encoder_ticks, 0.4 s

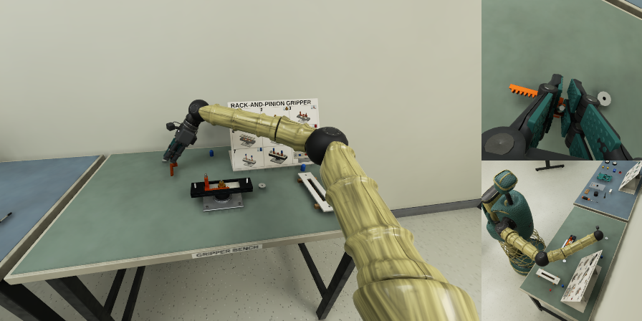R joints 97 23 89 72 124 67 -50, 885 95 75, -5 61 -79, 100 8 0, 11. Torso joints 467. Head -14 32. Camera 137 -22 488, 82 -21 -53, -24 -97 0
3154,2306,3056,2871,3462,2812,1479,11,467,1887,2410

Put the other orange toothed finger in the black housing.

3179,2357,3033,2956,3432,2749,1593,0,467,1887,2410
